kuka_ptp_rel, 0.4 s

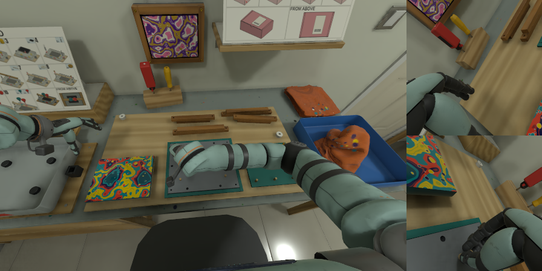R joints 55 22 -69 115 50 -103 94, 383 60 59, 5 -1 -100, 86 50 3, 0, tips 13 33 104, 18 45 105, 4 47 105. L joints 80 105 -91 127 81 -37 42, 425 340 168, 0 0 -100, -94 35 0, 81, tips 13 10 103, 18 -89 104, 3 -90 105. Torso joints 256. Base. Camera 127 -5 572, 57 -6 -82, -8 -100 1

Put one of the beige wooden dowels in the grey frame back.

R: PTP_REL {A1 0.37, A2 -5.84, A3 -1.19, A4 -4.11, A5 -1.70, A6 -1.68, A7 1.69}
R: GRIP(0.0)
R: SET_thumb({thumb_x 0.1, thumb_y 0.4, thumb_z -0.1})
R: SET_index({index_x 0.1, index_y -0.9, index_z 0.1})
L: PTP_REL {A1 0.06, A2 -0.08, A3 0.05, A4 0.06, A5 -0.08, A6 -0.18, A7 0.25}
